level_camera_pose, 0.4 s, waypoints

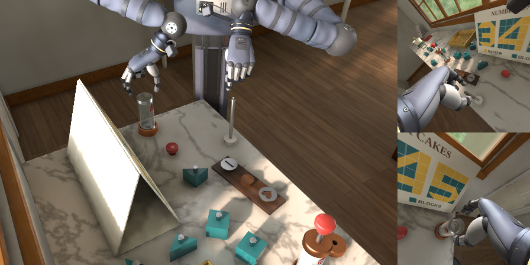R -170 621 928, 0 100 0, -99 0 -17, 64, tips 15 7 124, 24 86 126, 6 87 125, -10 40 66, -22 39 60. L 89 569 887, -14 99 -1, -2 1 100, 17, tips 15 -24 124, 15 -70 126, 6 -43 74, -10 -40 66, -22 -39 60. Base. Camera 787, 0 65 76, 100 0 0
R458655482500600500401500483064t500500500i500500500m500500500r500500500l500500500 L522642472486599499498501600017t500500500i500500500m500500500r500500500l500500500 B500500500

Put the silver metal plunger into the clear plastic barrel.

R458655482500600500401500483065r500501499 L526644467500600500506500600018t500501500i500499500
